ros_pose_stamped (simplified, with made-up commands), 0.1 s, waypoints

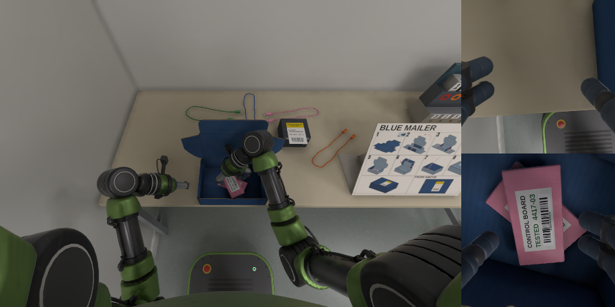R 428 -7 867, 7 3 -100, 40 -92 0, 68, tips 0 -43 145, 12 42 146, -12 42 147. L 397 208 912, 47 0 -88, -16 -98 -9, 75, tips 0 46 146, 12 -46 147, -12 -46 147. Base. Head 0 58. Camera 101 1 1576, 53 0 -85, 0 -100 0
right_pose: {position: {x: 0.4279, y: -0.0074, z: 0.8670}, orientation: {x: -0.979, y: -0.202, z: -0.036, w: 0.007}}
right_gripper: {position: 0.0681}
right_thumb: {thumb_x: 0.0000, thumb_y: -0.0431, thumb_z: 0.1453}
right_index: {index_x: 0.0115, index_y: 0.0420, index_z: 0.1465}
right_middle: {middle_x: -0.0115, middle_y: 0.0423, middle_z: 0.1468}
left_pose: {position: {x: 0.3966, y: 0.2078, z: 0.9122}, orientation: {x: -0.966, y: 0.088, z: -0.241, w: 0.023}}
left_gripper: {position: 0.0751}
left_thumb: {thumb_x: 0.0000, thumb_y: 0.0463, thumb_z: 0.1456}
left_index: {index_x: 0.0115, index_y: -0.0458, index_z: 0.1468}
left_middle: {middle_x: -0.0115, middle_y: -0.0459, middle_z: 0.1467}
base: {forward: 0.0000, left: 0.0000, turn_left: 0.000}
head: {pan: 0.002, tilt: 1.014}

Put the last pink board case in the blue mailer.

right_pose: {position: {x: 0.4175, y: -0.0721, z: 0.9096}, orientation: {x: -0.981, y: -0.159, z: -0.114, w: 0.013}}
right_gripper: {position: 0.0793}
right_thumb: {thumb_x: 0.0000, thumb_y: -0.0497, thumb_z: 0.1453}
right_index: {index_x: 0.0115, index_y: 0.0485, index_z: 0.1465}
right_middle: {middle_x: -0.0115, middle_y: 0.0485, middle_z: 0.1467}
left_pose: {position: {x: 0.3961, y: 0.2080, z: 0.9133}, orientation: {x: -0.966, y: 0.088, z: -0.241, w: 0.023}}
left_gripper: {position: 0.0747}
left_thumb: {thumb_x: 0.0000, thumb_y: 0.0466, thumb_z: 0.1455}
left_index: {index_x: 0.0115, index_y: -0.0451, index_z: 0.1469}
left_middle: {middle_x: -0.0115, middle_y: -0.0450, middle_z: 0.1468}
base: {forward: 0.0003, left: 0.0001, turn_left: 0.000}
head: {pan: -0.001, tilt: 1.013}
